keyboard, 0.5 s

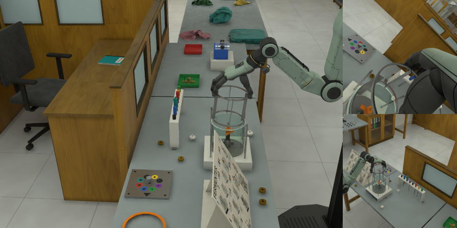R 243 811 1606, -7 99 8, -99 -8 9, 115, tips 21 -22 142, 27 135 143, 5 136 144, -17 133 143. Base. Camera 1151, -1 49 87, 100 3 0

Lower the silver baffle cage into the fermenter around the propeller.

> d7 f7 s1 thumb -2 0 0 ring 1 -1 0
